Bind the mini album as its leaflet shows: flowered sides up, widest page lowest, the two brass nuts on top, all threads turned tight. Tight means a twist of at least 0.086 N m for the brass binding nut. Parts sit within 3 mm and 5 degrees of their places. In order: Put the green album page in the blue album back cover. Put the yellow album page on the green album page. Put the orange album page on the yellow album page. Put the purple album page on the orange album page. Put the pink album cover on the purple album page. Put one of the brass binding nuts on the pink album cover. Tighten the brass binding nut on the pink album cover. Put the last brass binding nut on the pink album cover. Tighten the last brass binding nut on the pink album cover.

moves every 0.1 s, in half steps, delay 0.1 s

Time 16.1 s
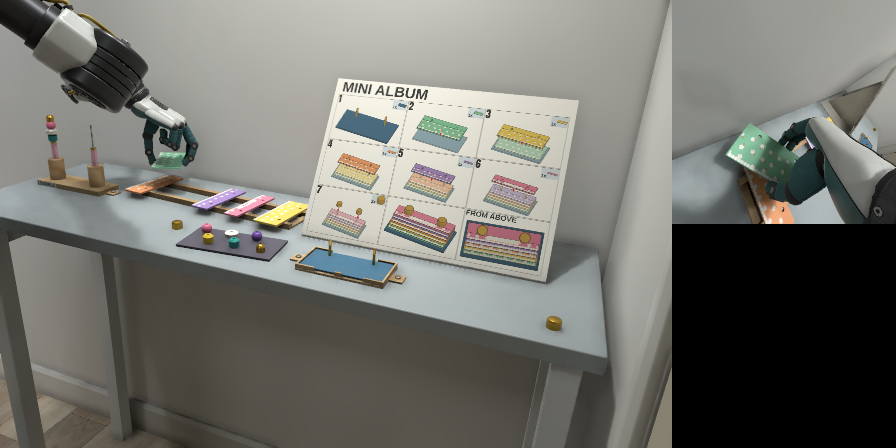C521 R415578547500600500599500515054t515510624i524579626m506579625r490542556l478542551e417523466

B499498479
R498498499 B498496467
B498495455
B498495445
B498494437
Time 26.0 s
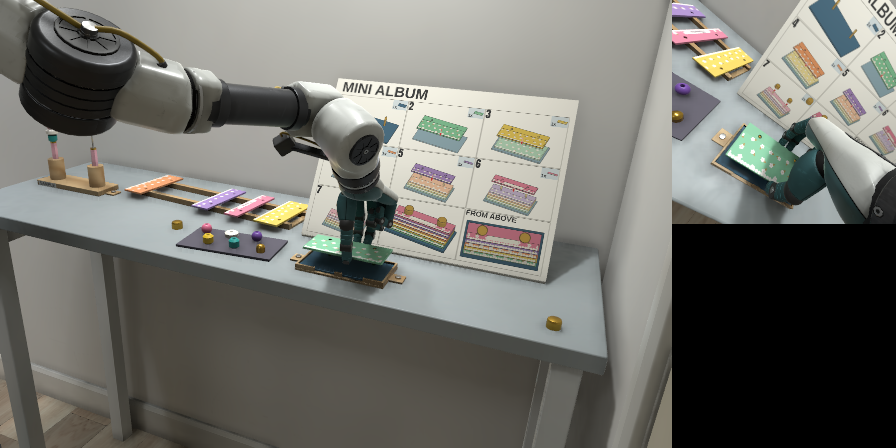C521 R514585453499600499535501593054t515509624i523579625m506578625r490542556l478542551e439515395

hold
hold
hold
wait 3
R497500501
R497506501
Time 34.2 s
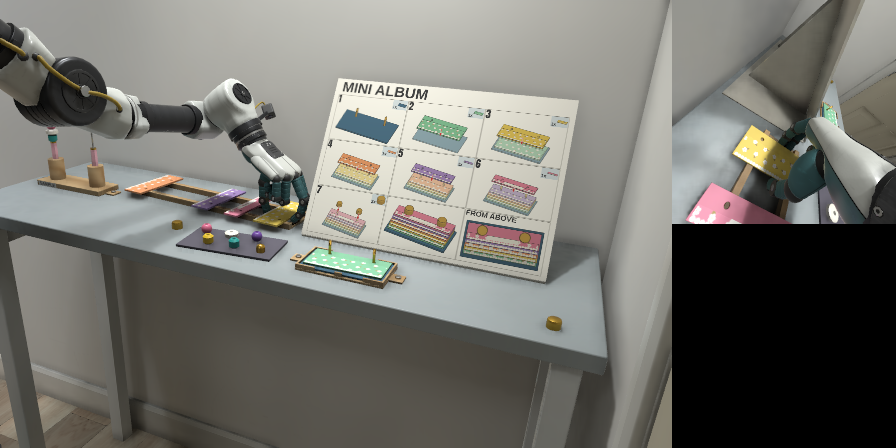C521 R480590504500600500590500455050t515513625i524579625m506579625r490540566l478539560e405530454

Rt500504500i500499500m500499500r500500499l501500499
Rt500510499i499497500m500498499r500500497l501500498
Rt501516497i499494499m500496498l501500497
Rt501515498i499493499m500494498r500500497
Rt501515498i499491499m500491499r500500497l501500497
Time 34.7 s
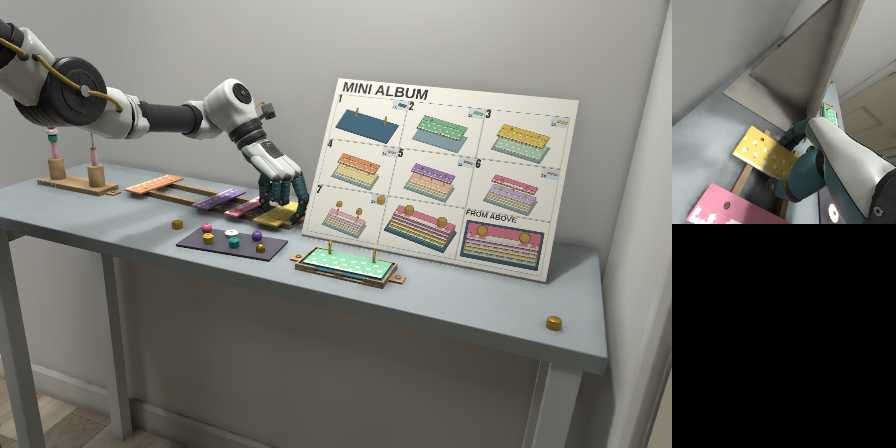C521 R480590504500600500590500455047t515516624i524578625m506578625r490540564l479539558e405530454

Rt501514498m500491499r500500497
Rr500500497l500500498
Rt501515498r500500497l500500498
hold
R496492499500498500500i500492499m500493498r500501497l500501498
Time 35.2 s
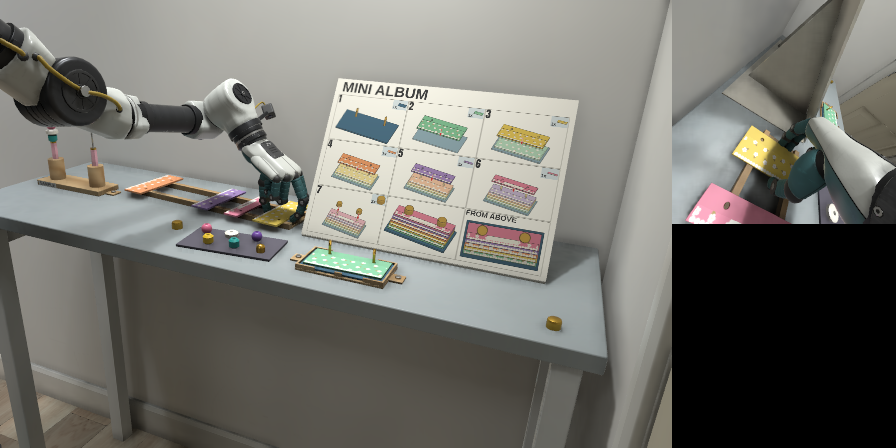C521 R480590504500600500590500455047t515515624i523577626m506577626r491540560l479539555e405530454

R497468497500492500500
R495442492500482500500
R488438476500472500500r499501499l500501499
R480452458500462500500
R477468442500454500500
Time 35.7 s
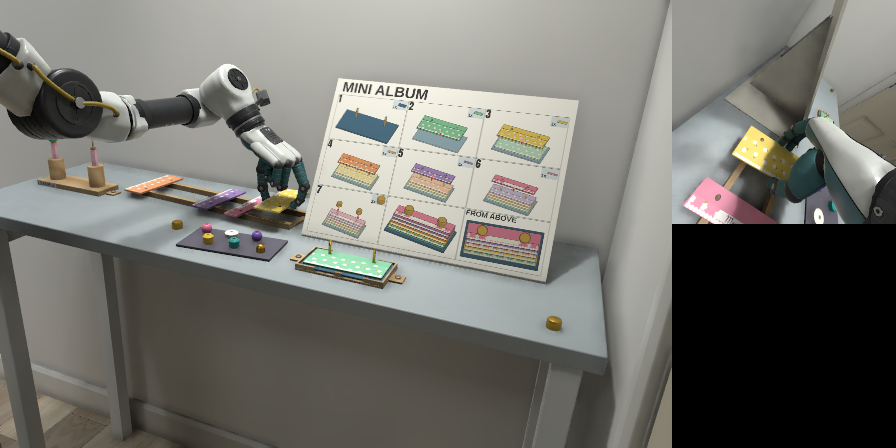C521 R479581501500600500595500468047t515515624i524577626m507577625r490541557l479540552e404538443

R485480423500446500500r500501499l500501499
R495490412500442500500
R516494408500438500500
R536494413500438500500
R553496418500436500500
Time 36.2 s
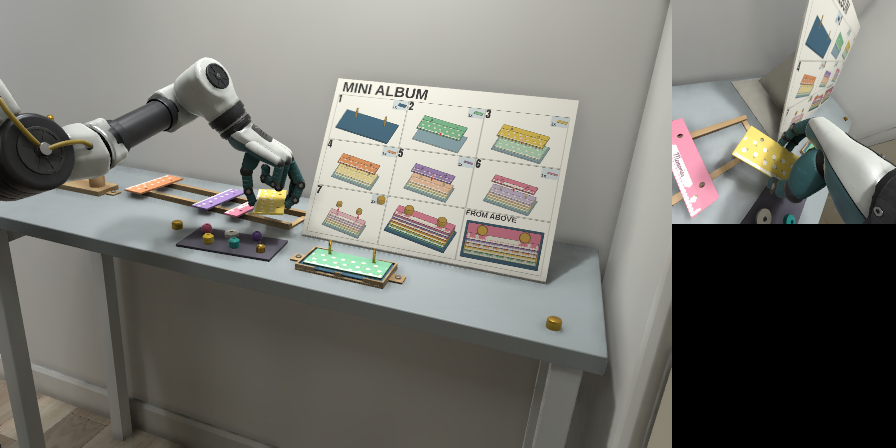C521 R478578484501600500600499509047t515515624i524577626m507577625r490542556l478542551e408545415

R561496425499438502500
R564496428499438502500
R567494432502440501500
R566494433502440501500
R567494438502444501500
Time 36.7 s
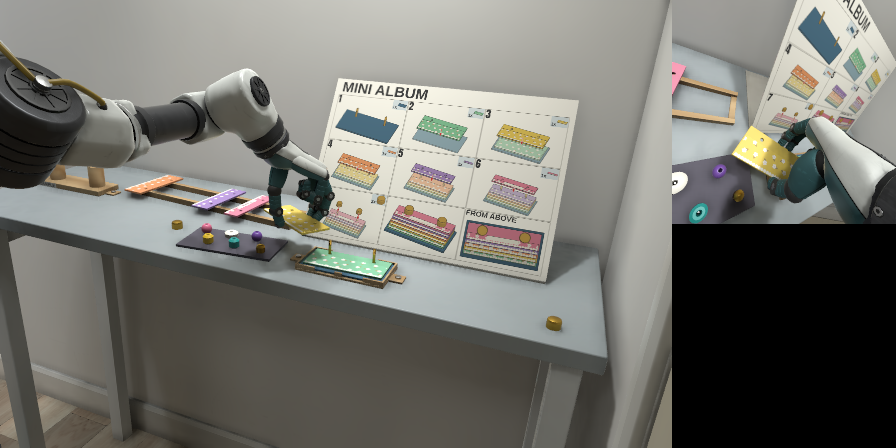C521 R492579465500600499581501559047t515515624i524577626m507577625r490542556l478542551e430523382

R560494444500452500500
R554492450501458498500
R547494456500462500500
R540506462500466500500
R529520470502470501500
